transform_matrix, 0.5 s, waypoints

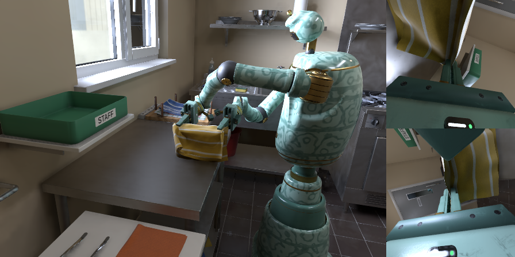R 393 228 1022, 28 91 -29, -1 -30 -95, 4. L 569 231 1020, 28 91 -30, 0 31 95, 3. Base. Camera 239 1309 1413, 23 -91 -34, -97 -25 3
right matrix: 0.959 -0.005 0.284 0.393 -0.272 -0.305 0.913 0.228 0.082 -0.952 -0.293 1.022; gripper: 0.004
left matrix: -0.961 -0.002 0.278 0.569 0.263 0.312 0.913 0.231 -0.088 0.950 -0.300 1.020; gripper: 0.003
base: 0.000 0.000 0.000

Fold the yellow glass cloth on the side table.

right matrix: 0.959 -0.003 0.284 0.392 -0.270 -0.318 0.909 0.211 0.087 -0.948 -0.306 1.016; gripper: 0.002
left matrix: -0.960 0.000 0.281 0.570 0.267 0.320 0.909 0.215 -0.090 0.947 -0.308 1.014; gripper: 0.001
